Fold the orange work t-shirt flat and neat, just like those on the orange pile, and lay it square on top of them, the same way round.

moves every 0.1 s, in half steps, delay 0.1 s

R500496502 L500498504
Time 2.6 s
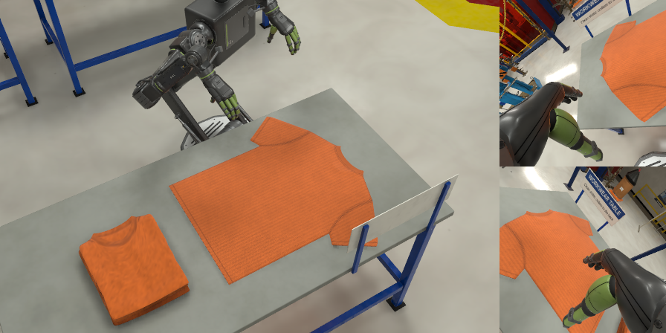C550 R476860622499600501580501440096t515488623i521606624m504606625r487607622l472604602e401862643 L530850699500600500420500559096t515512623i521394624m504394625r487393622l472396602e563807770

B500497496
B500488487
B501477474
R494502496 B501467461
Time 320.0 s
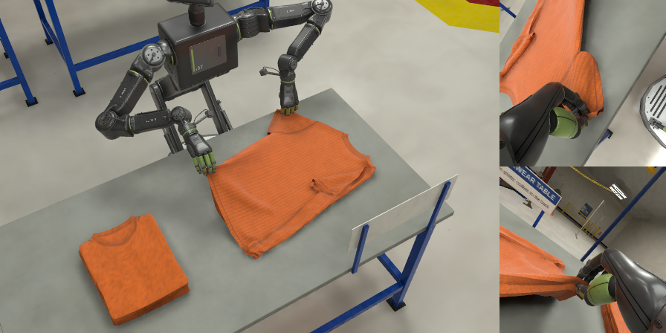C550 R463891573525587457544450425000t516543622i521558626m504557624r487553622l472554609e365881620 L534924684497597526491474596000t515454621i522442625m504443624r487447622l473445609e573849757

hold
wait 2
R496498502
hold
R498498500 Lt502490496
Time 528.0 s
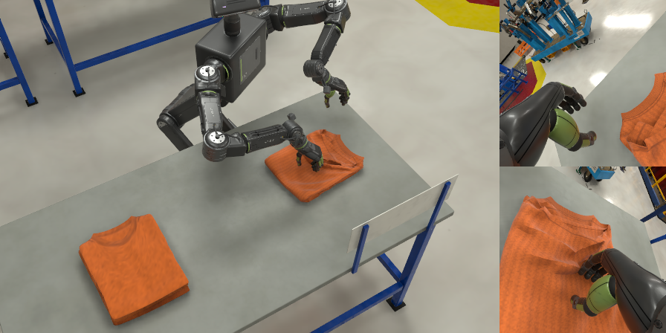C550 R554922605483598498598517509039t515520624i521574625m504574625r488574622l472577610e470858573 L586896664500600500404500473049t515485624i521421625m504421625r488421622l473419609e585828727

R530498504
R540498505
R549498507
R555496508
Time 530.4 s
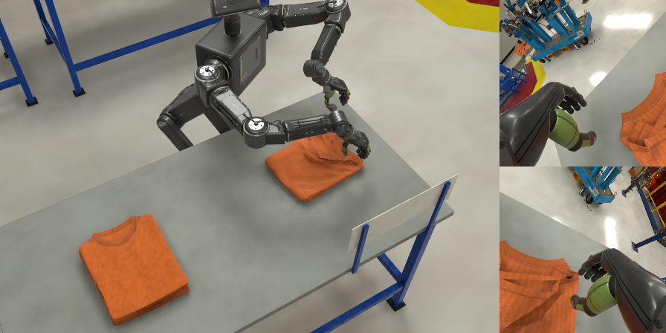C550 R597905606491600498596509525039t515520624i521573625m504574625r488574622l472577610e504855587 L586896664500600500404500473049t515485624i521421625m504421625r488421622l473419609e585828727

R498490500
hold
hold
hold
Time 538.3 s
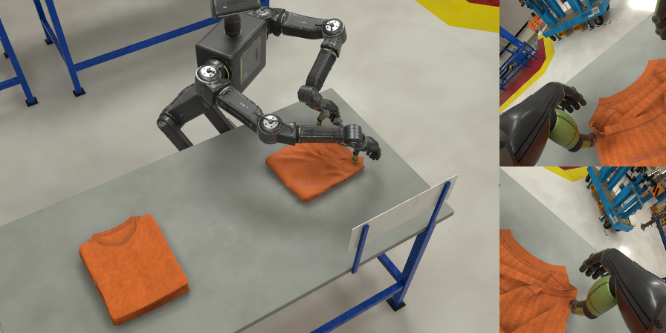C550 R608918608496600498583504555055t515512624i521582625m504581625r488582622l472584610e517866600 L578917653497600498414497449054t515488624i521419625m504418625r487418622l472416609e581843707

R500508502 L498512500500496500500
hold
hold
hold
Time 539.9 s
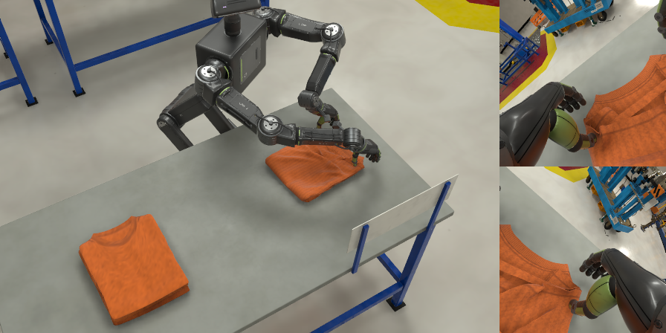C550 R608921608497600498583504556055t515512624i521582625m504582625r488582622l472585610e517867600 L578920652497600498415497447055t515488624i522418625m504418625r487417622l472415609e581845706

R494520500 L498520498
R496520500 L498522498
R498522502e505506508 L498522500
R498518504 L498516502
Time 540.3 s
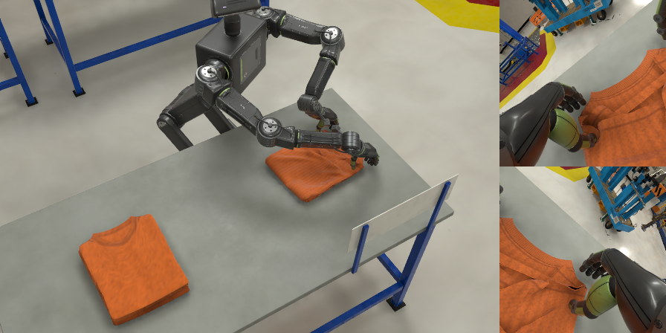C550 R607925608497600498583504556055t515512624i521582625m504582625r488582622l472585610e516869600 L578925651497600499415497447055t515488624i522418625m504418625r487417622l472415609e580848705

R498510502 L500510502
R498508502
Rt501500501 Lt502500501
L498508502
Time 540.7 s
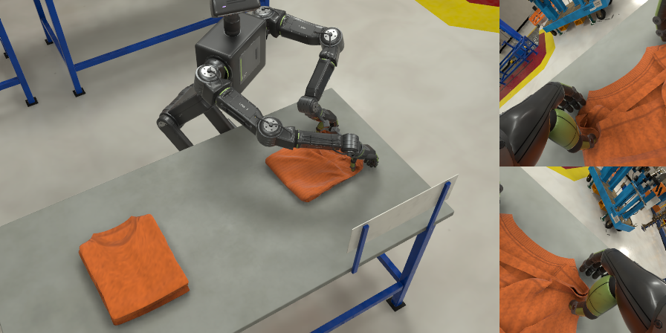C550 R607928608497600497583504556056t514511624i521582625m504582625r488582622l472585610e517870601 L578927651497600498415496447056t514489624i522418625m504418625r487417622l472415609e580849705

hold
L498508502500500500500
R498506500500500502500t502500500 L498508502498500502500
R498504502496500506500 L498506502498500504500t503499500
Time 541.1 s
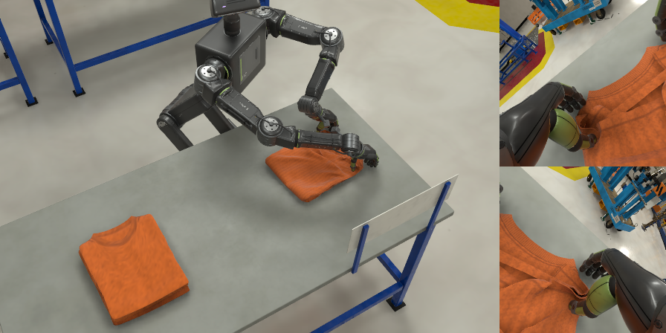C550 R608928608497600497583504556056t514511625i521582625m504582625r488582622l472585610e517870601 L578927651496600497415495447056t514489624i522418625m504418625r487417622l472415609e581849705

R498504502495500508500 L500504502498500506500
R498502502496500506500t501500500r500497500l501496500 L500504502496500506500t502500500r500503500l500504500
R496502500498500504500t501507500i500497500m500498500r500494500l501494500 L496502502t502491500i499505500m500503500r500506500l500507500
R494502498t500505500i500496500m500496500r500496500l500497500 L494502500t502481498i499510499m500505499
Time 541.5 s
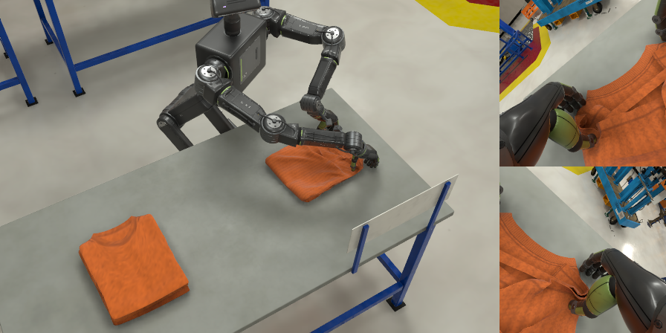C550 R608928608492599494582510556056t515511624i521582625m504582625r488582622l472584610e520868604 L578927651491599494416490447056t514489624i521418625m504418625r488418622l472416609e582849708

R492500499t501507500i500496500m500498500r500496500l500497500 L494502498500500502500t502473495i499514498m500508498r500504500l500503500
R492502499498500500500t501517497i500491499m500495499r500497500l500497500 L496502498t502475494i500513498m500509499r500505500l500504500
R494502498498500502500t502526495i499486498m500493499r500496500l500496500 L496502500i500510499m500508500r500507500l500507500
R494500500t502525494i499487498m500492499r500496500l500495500 L496502500500500500500t501495500i500505500m500506500r500508500l500508500
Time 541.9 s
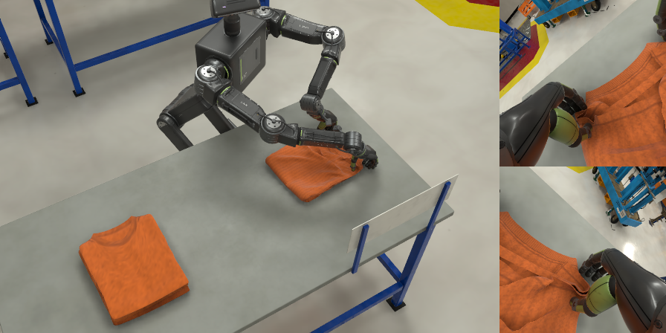C550 R606928607491599493582512556045t515518624i521576625m504578625r488576622l473578610e519868603 L577927651490599494416488447022t515467621i520432624m504426624r488425622l472423609e582850707

Rt502519495i500489498m500492499r500494500l500494500 L496500500t500502502m500504500r500507500l500507500
R494502500t501508498m500493499r500492500l500492500 L494500498498500502500t500504502i500501500r500505500l500505500
R494500498498500502500t500500501i500497500m500495500r500493500l500493500 L492502499t500506502i500499501r500501500l500501500
R494500498t500497502r500495500 L492502499t499508503i500498501m500500501r500498500l501498500
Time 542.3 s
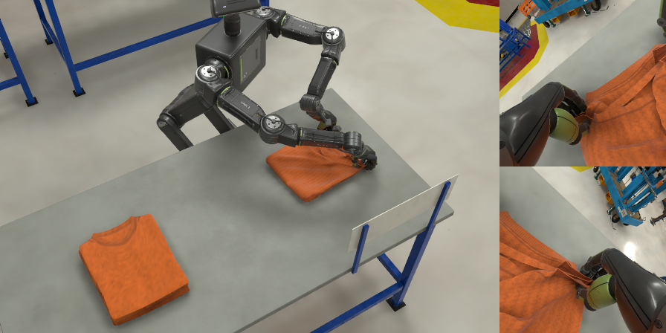C550 R606928607490599493582512556011t516540620i521563623m504568624r488569622l472571610e518868602 L576927650490599493416487447015t516464621i520435624m504431624r488434622l472432609e582850707

R494500498t499495503i500499501r500496500l500496500 L492502499t499510503i501497501r500497500l501497500
R492502497t499495503m500499501r500497500 L492502499500500502500t499509502i501497501l500497500
Rt499494502i500500501r500497500l500497500 Lt499509502
Rm500499501r500497500l500497500 Lt499508502i500498501r500499500
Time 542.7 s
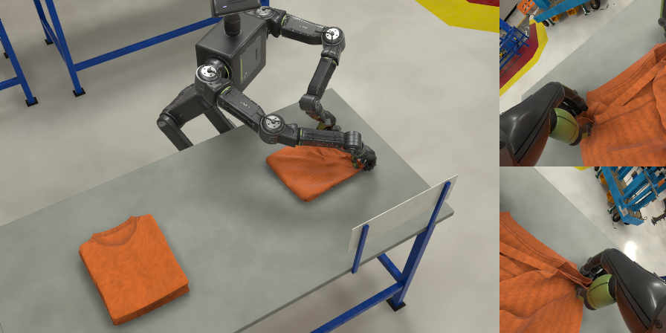C550 R605928606489599492582513556012t516538622i521563624m504566625r488562622l472564610e518868602 L575927650489599493416487447025t515471624i521432625m504431625r488432622l472429609e582850707

Rm500499500 Lt500507501
Rt500495502m500499500r500498500 Li500498500
hold
Rt500495502l500499500
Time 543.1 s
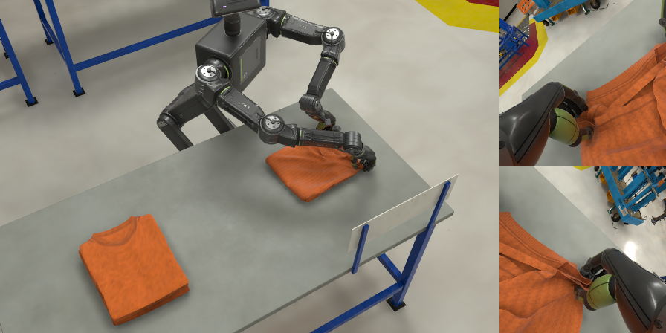C550 R605928606489599492582513556013t516536622i521563625m504565625r488560622l472562610e518868602 L575927650489599493416487447030t515476625i521432626m504431625r487431622l472429609e582850707

Rm500499500
Rr500499500
Lt501502501
Rl500499500
Lt501501500
hold
Li500499501
hold
Lt500501500
L496504500t500499500i500501500r500505500l500505500
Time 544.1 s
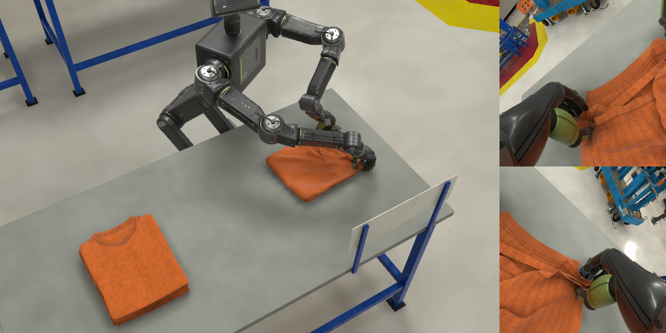C550 R605928606489599492582513556014t516535623i521563625m504564625r488558622l472560610e518868602 L575927650489599493416487447030t515476624i521431626m504431625r487431622l472429609e582850707

R494502498498500502500t499495501i500501500r500502500l500503500 L494504500498500502500t501489498i500506499m500503499r500507500l500507500
Rt499496501i500500501m500499500r500504500l500504500 L494504498t502480495i500511497m501506498
R494504498t499495501r500505500l500505500 L494504498t503475492i499514496m501507498
R494504498498500502500t500497501r500498500l500498500 L496502500500500502500t502480493m500506499r500502500l500502500
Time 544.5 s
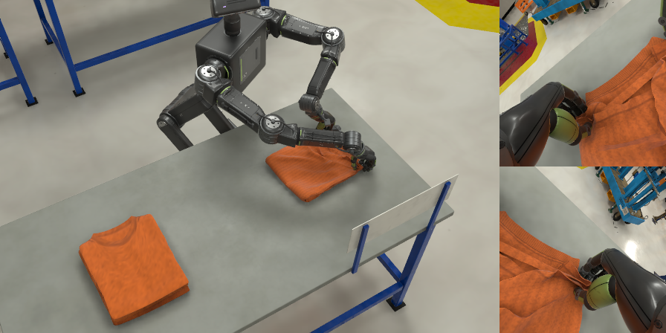C550 R605928606488599492582514556015t515534623i521564626m504563625r488561622l472563610e518868602 L574927649488599492416486447013t516465622i521439624m504435624r487437622l472435609e582850707

R494502498t501507498i500494498m500497499 L496502500i500508498m500505499r500503500l500503500
R494502498t502517495i500489496m500495498l501496500 L496502500498500502500t501488496i500509498m500505499r500503500
R494504498498500502500t502521492i500488495m501493498r500498500 Lt502487495m500506498r500503500l500503500
R494504498 L494502498498500502500t502487495i499510497r500503500l500503500
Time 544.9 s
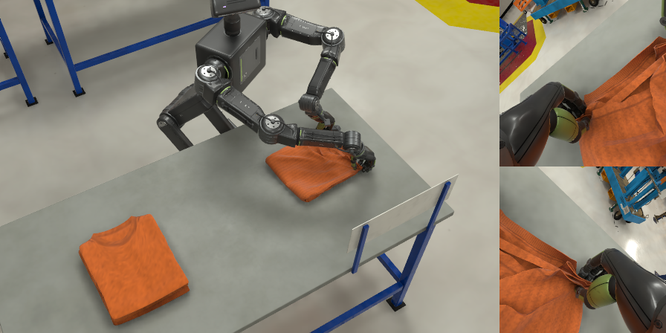C550 R604928605487599491582516555005t516540622i521559624m504559624r488558622l473560610e518868602 L574927649487599491417484447005t516459621i521441624m504438624r487441622l472439609e582850707

R496502500500500502500t502518493i499490497r500499500l500499499 Lt502486495i499511497m500506499
R496504500500500502500r500499500l500498500 L494502498i500511496r500502500l501502500
Ri499489496m500495498r500498500 Lt502485494i500512496m501506498r500502500l501502500
Rt502518492i500488496m500494498l500498500 Lt502484494i500513496m501507498r500502500l500502500
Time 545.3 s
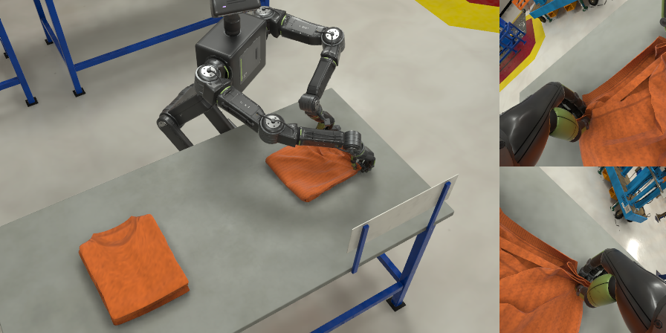C550 R603928605486599491582517555004t516541622i521560625m505559624r488557622l473558610e518867602 L573927649486599491417484447003t516459621i521441625m504440625r487444622l473442609e582851707

Rr500498500
Lr500502500l500501500
Ri499488496 Lt501483493i499514495m500508497l500502500
Rt502519492 Lr500502500
Rm500494498l500499500
Ri499488496 Lt501482492m500508497l500501500
R496502498r500499500 Li498515495
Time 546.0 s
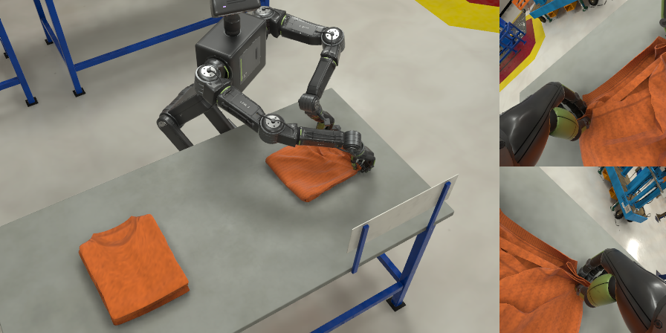C550 R603928605486599491582517555003t516541622i522559625m504559625r488555622l472556609e518867602 L573927649486599491417484447003t516459622i522441625m504441625r487446622l472445609e582851707

R496498498i499487496m500493498 L496498500
R496490500 L496490500r500501499
R496478500502500498500t502520491i498487495l500499500 L496478500502500498500t502481492m500508497l500501500
R496466498502500496500i498487495m500493497r500499500 L494468500504500496500i500515494r500501500
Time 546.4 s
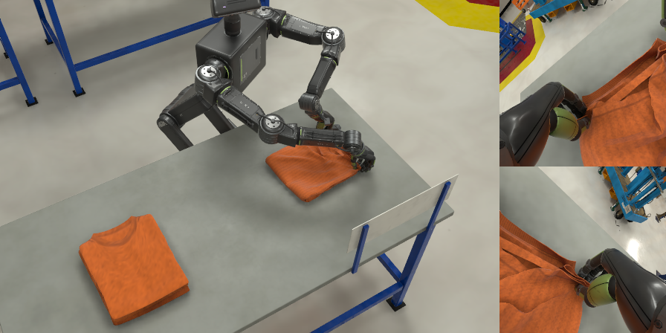C550 R603926605486599491582516555002t516541623i521558625m504558625r488554622l472556609e517867601 L573925649487599491417484447002t516459622i520442626m504442625r487448621l472446609e582849707

R494462498502500496500l500499500 L494464498
R494462500502500496500 L496466498502500496500i500516494m501508497r500501500
R494464500504500496500 L496468500504500496500
R494470500504500496500 L494472500502500496500t502480491r500501500l500501500
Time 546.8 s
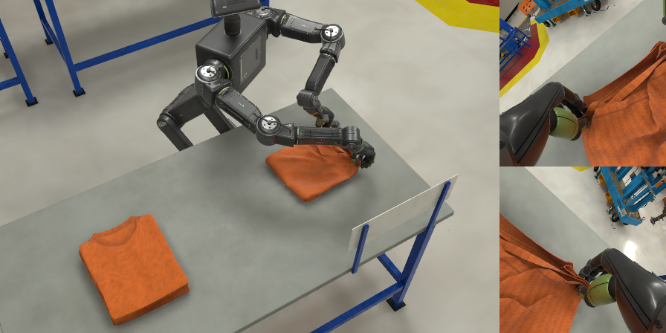C550 R603918605490599493582512556002t515541622i520558625m503558625r488553622l472555609e515864597 L572918648490599494416488447002t516459623i521442626m504442626r487448622l472446609e580845705

R494478500 L496480500
R496486502i500487495e500490498 L496490500
R498492502e504492502 L498494502502500500500
Re504498504
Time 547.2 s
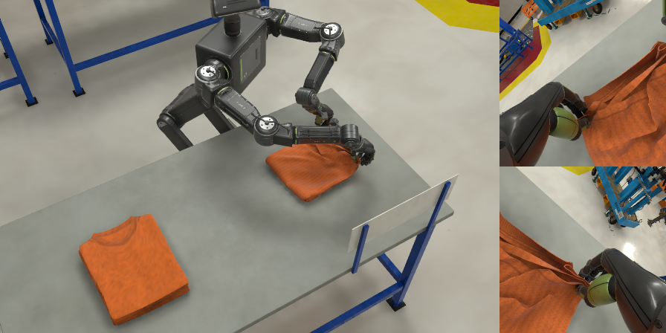C550 R602915604491599494582511556002t515541623i521558625m503558625r488553622l472555609e513863595 L572915648491599494416489447002t516459623i521442626m504442626r487449622l472447609e580844705

hold
Lm500508496
hold
R498498502500500498500
hold
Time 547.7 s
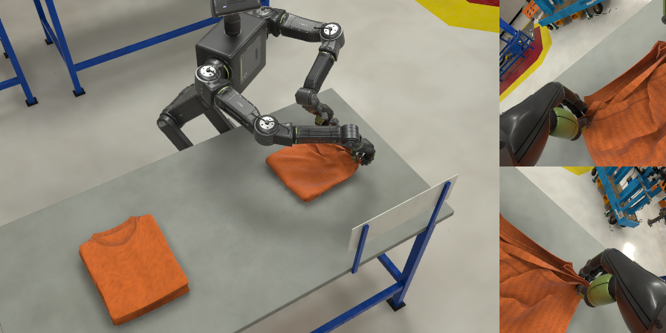C550 R602915604491599494582511556002t515541623i521558625m503558625r488553622l472555609e513862595 L572915648491599495416490447002t516459623i521442626m504443626r487449622l472447609e580843704

R498496502
R498492500 L498494502500502498500
R496488498502502498500 L498490502500504498500
R492484497502504498500 L496484500500504498500
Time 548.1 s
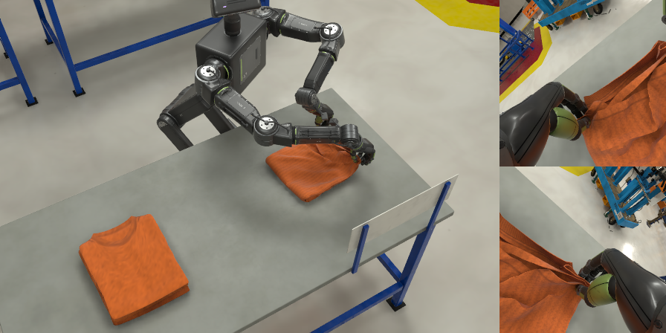C550 R602915604492599494582510556002t515541623i521558625m503558625r488553622l472555609e513862595 L572915648491600495416490447002t516459623i521442626m504443626r487449622l472447609e580843704

R488478495502504498500 L496478498502504496500
R485472491502506496500 L494474498504506494500
R483466489504508494500 L496468498504508494500
R481458487505508492500 L496460496504508494500
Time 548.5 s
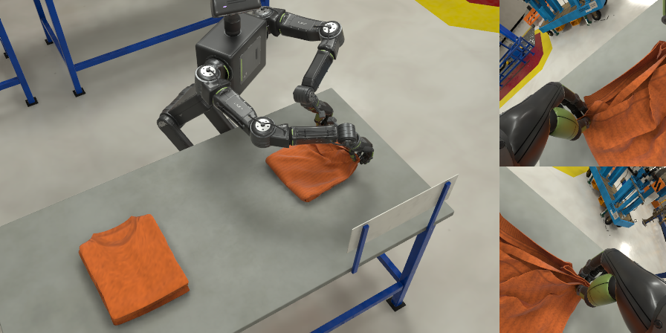C550 R600911602494600496585507553002t515541623i521558625m503558625r488553622l472555609e509861591 L571911647494600497414493450002t516459623i521442626m504443626r487449622l472447609e578840704

R481454487505510492500 L496458494503510492500
R479454485503510492500e466480474 L496456494503510490500
R479454485503510492500 L498454496503510492500
R481454487505510492500 L498454496503510492500e494490496
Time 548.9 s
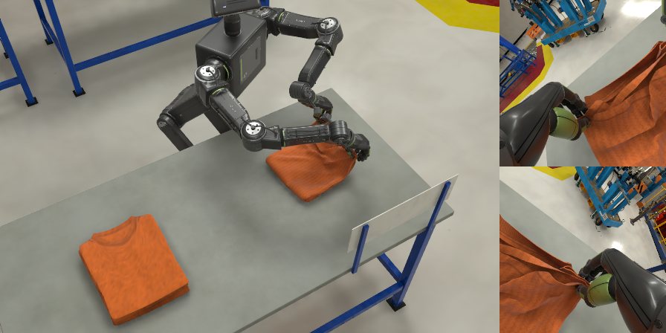C550 R596902599500600500588500547002t515541622i521558625m503558625r488553622l472555609e501858585 L571902646500600500410500456002t517459623i521442626m504443625r487449622l472447609e576835702

R483452487505510492500 L500454496503510490500e496494496
R483454487503510492500 L500456496503510492500e494488496
R483454489503510492500 L502452496503510492500
R483452489503510492500 L502452496503510490500
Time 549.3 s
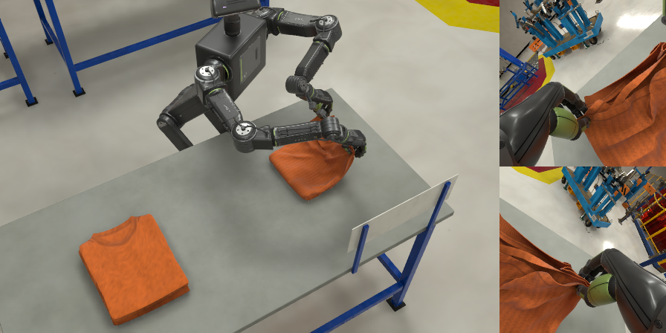C550 R593892595507600503592493539002t515541622i521558625m503558625r488553622l472555609e494855581 L571892644507600502407507464001t517459623i521442626m504443625r487449622l472447609e575831702

R485452489503510492500 L502452496503510490500
R485452489503510492500 L502454496503510492500
R487454491503508492500 L502456498501510492500
R489460493501508492500 L504460498501508492500
